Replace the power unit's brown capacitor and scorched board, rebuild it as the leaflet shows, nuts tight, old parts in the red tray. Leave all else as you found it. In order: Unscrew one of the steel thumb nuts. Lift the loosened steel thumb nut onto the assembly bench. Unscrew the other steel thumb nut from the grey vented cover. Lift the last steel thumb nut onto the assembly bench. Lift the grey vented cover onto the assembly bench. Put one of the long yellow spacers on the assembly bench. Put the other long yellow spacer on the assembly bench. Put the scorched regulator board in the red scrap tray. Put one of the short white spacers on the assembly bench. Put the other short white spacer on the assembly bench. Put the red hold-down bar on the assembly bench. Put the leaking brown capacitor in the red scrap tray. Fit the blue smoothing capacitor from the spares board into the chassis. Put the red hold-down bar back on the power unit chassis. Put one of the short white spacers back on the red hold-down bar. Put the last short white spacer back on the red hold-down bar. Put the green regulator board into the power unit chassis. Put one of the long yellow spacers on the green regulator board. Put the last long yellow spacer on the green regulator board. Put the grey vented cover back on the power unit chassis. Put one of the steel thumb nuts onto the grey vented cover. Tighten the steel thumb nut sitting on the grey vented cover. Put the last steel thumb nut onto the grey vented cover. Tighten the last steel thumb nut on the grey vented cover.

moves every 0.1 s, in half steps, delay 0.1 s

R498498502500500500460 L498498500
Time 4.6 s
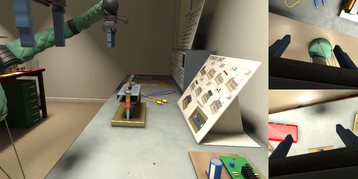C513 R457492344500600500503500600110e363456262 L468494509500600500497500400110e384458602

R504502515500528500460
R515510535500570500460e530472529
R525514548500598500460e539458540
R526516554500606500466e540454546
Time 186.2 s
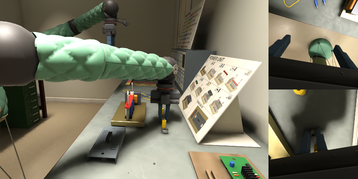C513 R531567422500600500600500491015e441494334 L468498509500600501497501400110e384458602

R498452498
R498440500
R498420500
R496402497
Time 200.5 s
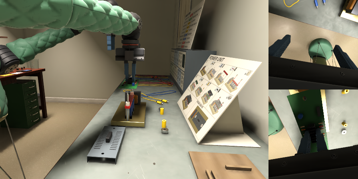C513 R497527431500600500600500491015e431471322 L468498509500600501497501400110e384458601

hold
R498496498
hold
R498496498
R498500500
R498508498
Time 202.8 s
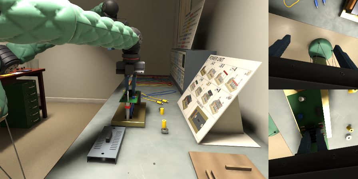C513 R497540431500600500600500491015e433477322 L468498509500600501497501400110e384458601

R498498500
hold
R498498500500500500515
hold
hold
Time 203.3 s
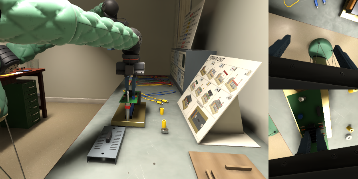C513 R497541431500600500600500491029e433477322 L468498509500600501497501400110e384458601

R496498497
hold
hold
hold
R498482500
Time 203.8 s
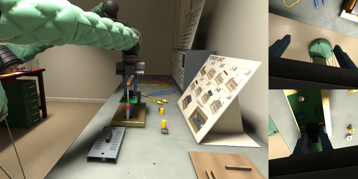C513 R497541431500600500600500491030e433477322 L468498509500600501497501400110e384458601

R498466500
R498446498
R503438494
R529446480
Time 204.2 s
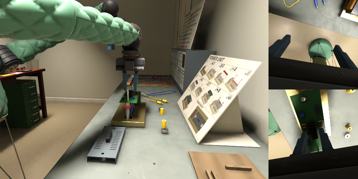C513 R497535431500600500600500491030e432475322 L468498509500600501497501400110e384458602

R558462462e506498515
R576478451e510510516
R583490448e512514518
R580504449
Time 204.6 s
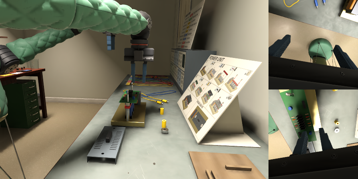C513 R508526425500600500600500491030e432473323 L468498509500600501497501400110e384458601

R576516451
R568538453500500498500
R556558462
R538576473
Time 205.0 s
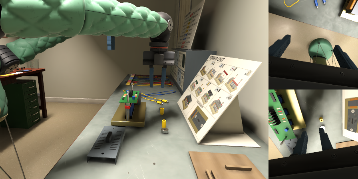C513 R524530415499600500600501492030e434477325 L468498509500600501497501400110e384458602

R522586485
R507576493
R500560498
R496530497
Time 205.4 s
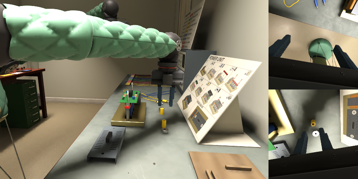C513 R530549411500600500600500492030e436488325 L468498509500600501497501400110e384458602

hold
R498496498
hold
R498502500e506504515
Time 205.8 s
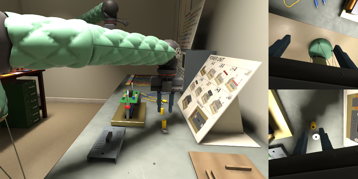C513 R530552411500600500600500492030e436488325 L468498509500600501497501400110e384458602

R498518498
R498536498
R498550498
R498552498
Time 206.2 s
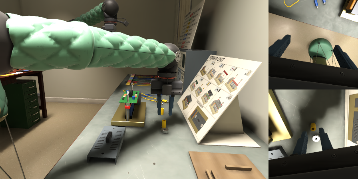C513 R530556411500600500600500492030e437489325 L468498509500600501497501400110e384458602

R498538500
R496522499
hold
R498500498
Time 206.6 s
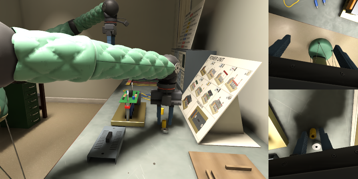C513 R530565411500600500600500492030e437494325 L468498509500600501497501400110e384458602

hold
R498498498500500500470
hold
hold
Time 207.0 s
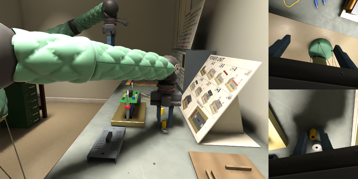C513 R530565411500600500600500492030e437494325 L468498509500600501497501400110e384458602

hold
hold
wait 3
R498484500
R498470500
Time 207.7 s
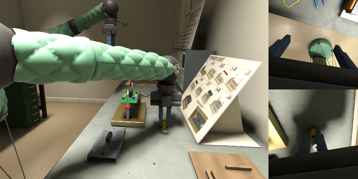C513 R530565411500600500600500492015e437494325 L468498509500600501497501400110e384458602

R498452500
R496440497
R498420498
R496404497
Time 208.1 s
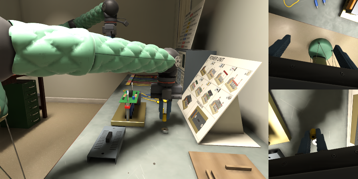C513 R530557411500600500600500492015e437490325 L468498509500600501497501400110e384458602

R492398499e499460518
R484398500e496458514
R466408499e492462503
R448418498
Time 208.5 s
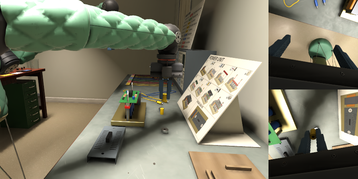C513 R529536411500600500600500492015e435480325 L468498509500600501497501400110e384458602

R427434499
R411454501
R401476501
R399490501
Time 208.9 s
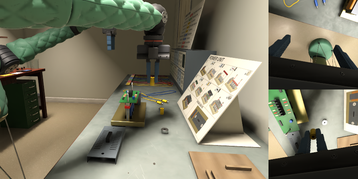C513 R515523411501600500600499492015e429472317 L468498509500600501497501400110e384458601

R411496501e482498469
R431498500e489500480
R459500502e497502493
hold
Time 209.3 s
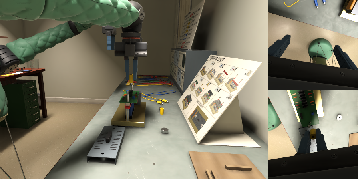C513 R496522412501600500600499492015e423470308 L468498509500600501497501400110e384458602

hold
hold
R498510498
R498522498
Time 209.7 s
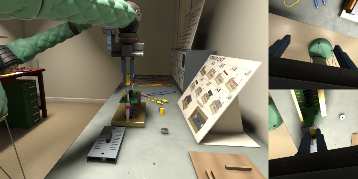C513 R495522412500600500600500491015e423470308 L468498509500600501497501400110e384458602

R498530498
R498530498
R496530497
R496524497
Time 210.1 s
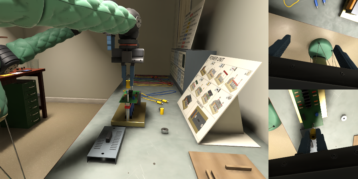C513 R495528412500600500600500492015e424473307 L468498509500600501497501400110e384458602

R498518498
R498512500
R498508500
R498508498
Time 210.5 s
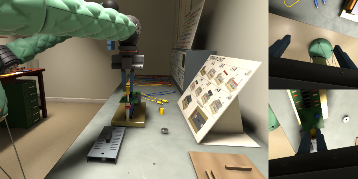C513 R495533412500600500600500492015e424475307 L468498509500600501497501400110e384458602

R498506498
hold
hold
R498502498
R498498498
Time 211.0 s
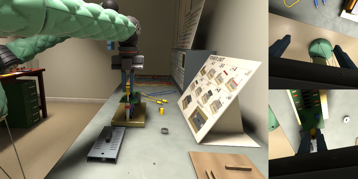C513 R495533412500600500600500492015e424476307 L468498509500600501497501400110e384458601

R498496498
hold
hold
hold
hold
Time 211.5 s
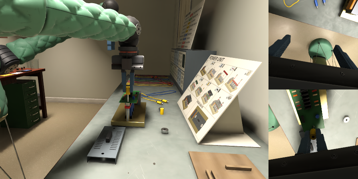C513 R495533412500600500600500492015e424476307 L468498509500600501497501400110e384458602

R496500497
R496502497
R496502497
R498502500
hold
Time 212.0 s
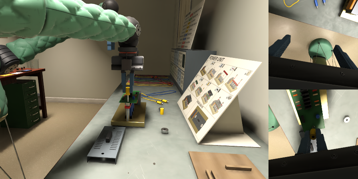C513 R495534412500600500600500492015e424476307 L468498509500600501497501400110e384458602

hold
hold
R496514497
R496530497502500500500e509518505
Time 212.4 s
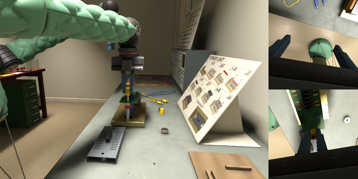C513 R495534412500600500600500491015e424476307 L468498509500600501497501400110e384458602

R498532498
R498518500
hold
hold
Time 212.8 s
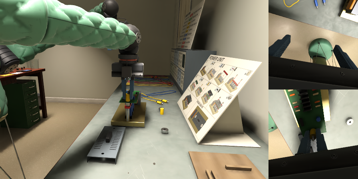C513 R495540412500600501600500491015e425478306 L468498509500600501497501400110e384458602

R498500498500500500515
hold
hold
hold
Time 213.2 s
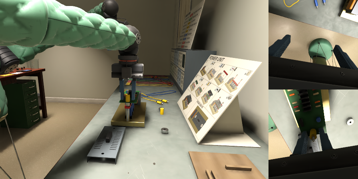C513 R495540412500600500600500492030e425478306 L468498509500600501497501400110e384458602

hold
hold
R496482499
R498466500
R498448498
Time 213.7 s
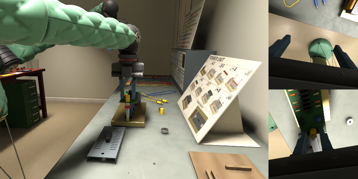C513 R495537412500600500600500491030e425477307 L468498509500600501497501400110e384458602

R502438502
R521430519
R545434539
R564452558e543486591
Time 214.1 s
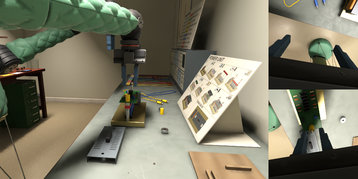C513 R498526415500600501600500492030e425473309 L468497509500600501497501400110e384458602

R575474566e548496602
R581490569e550508611
R581496569e549514616
R579508568
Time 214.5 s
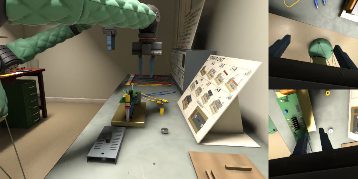C513 R515521429499600500600501492030e433471328 L468498509500600501497501400110e384458602

R577522566
R564550556
R550574544
R531592525
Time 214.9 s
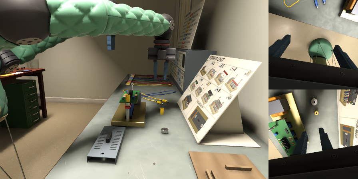C513 R531531443499600500600501491030e442478352 L468498509500600501497501400110e384458601

R515600510
R502590498
R498572498
R496538497
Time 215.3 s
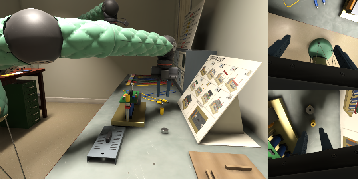C513 R533548445499600500600501491030e444486353 L468498508500600501497501400110e384458601

hold
R498498498
hold
R498500498
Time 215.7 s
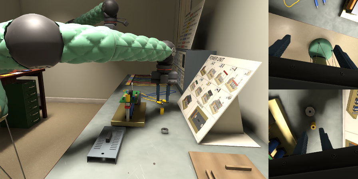C513 R533552445500600500600500492030e445489353 L468498509500600501497501400110e384458602

R496518497
R496538497
R498550498
R498550498e509530522
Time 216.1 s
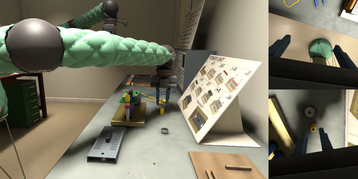C513 R533559445500600500600500491030e445492353 L468498509500600501497501400110e384458601

R498538498e507524521
R498520500e506526517
Re506522517
R496500497
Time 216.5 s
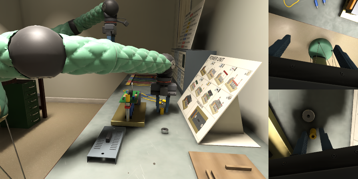C513 R533565445500600500600500491030e445494353 L468498509500600501497501400110e384458601

hold
R498498498500500500470
hold
hold
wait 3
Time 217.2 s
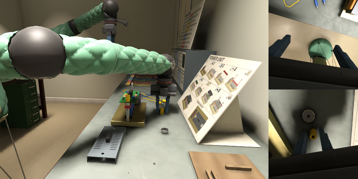C513 R533565445500600500600500492030e446495353 L468498509500600501497501400110e384458601

hold
hold
hold
hold
R498482498
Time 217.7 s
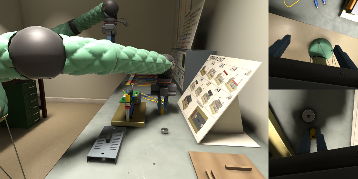C513 R533565445500600500600500491015e446495353 L468498509500600501497501400110e384458601

R498468498
R498452500
R496440499
R496420499
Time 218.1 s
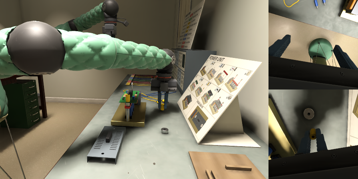C513 R533557445500600500600500492015e445490353 L468498509500600501497501400110e384458601

R496404497
R492398499
R484398500
R467404503
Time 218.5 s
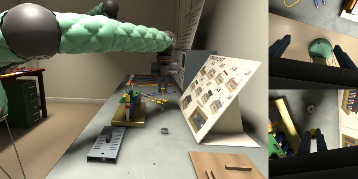C513 R532539445500600500600500491015e444483353 L468498509500600501497501400110e384458601

R447414504
R426434507e487464482
R411454511
R403478512
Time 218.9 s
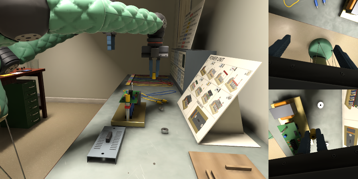C513 R520524447500600500600500492015e440473348 L468497509500600501497501400110e384458601

R401490514
R413498511
R432498508
R459500504
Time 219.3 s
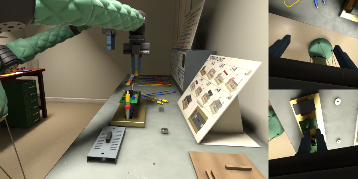C513 R501522449500600500600500492015e437469340 L468498509500600501497501400110e384458601

hold
R496498499
R498498498500498500500
hold
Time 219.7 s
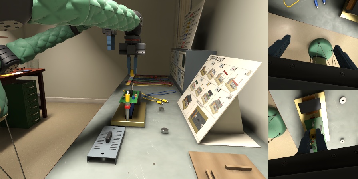C513 R498522450500600500600500492015e436469339 L468498509500600501497501400110e384458601

hold
R498508500
R498522500e508516511
R498530498e508516511
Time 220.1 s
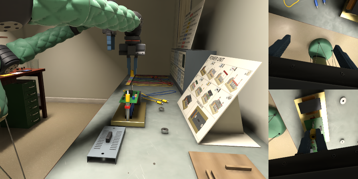C513 R498523450500600500600500492015e436469339 L468498509500600501497501400110e384458601

R498528498e509520509
R496528497
R496526497
R498518498
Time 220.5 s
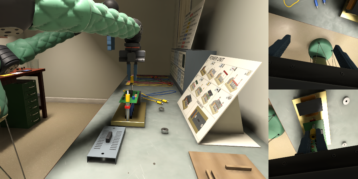C513 R498531450500600500600500492015e437472338 L468498509500600501497501400110e384458601

R498512498
R498508500
R498508498
hold
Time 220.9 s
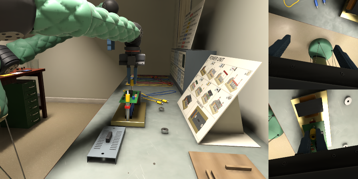C513 R498533450500600500600500492015e437473338 L468498509500600501497501400110e384458601

hold
hold
R496514499
R498530500
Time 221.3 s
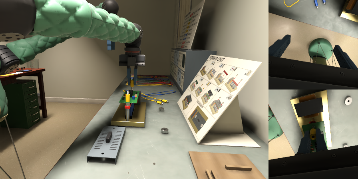C513 R498535450500600500600500492015e438474338 L468498509500600501497501400110e384458601

R498530498
R498518498
R496508497
hold
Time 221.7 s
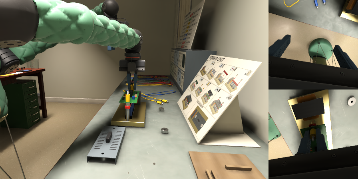C513 R498540450500600500600500492015e438477338 L468498509500600501497501400110e384458601

hold
hold
R498498498500500500515
hold
hold
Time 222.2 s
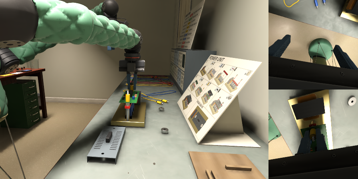C513 R498540450500600500600500492015e438477338 L468498509500600501497501400110e384458601

hold
hold
R498496500
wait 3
R498484498
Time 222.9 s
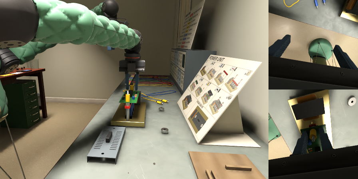C513 R498540450500600500600500492030e438477338 L468498509500600501497501400110e384458601

R498468498
R496448497
R495440491
R488446458
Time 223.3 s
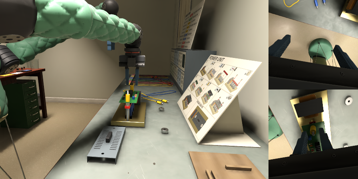C513 R498531449500600500600500492030e437473338 L468498509500600501497501400110e384458601

R480462418e477488440
R476478391500502500500
R474488387
R474494391
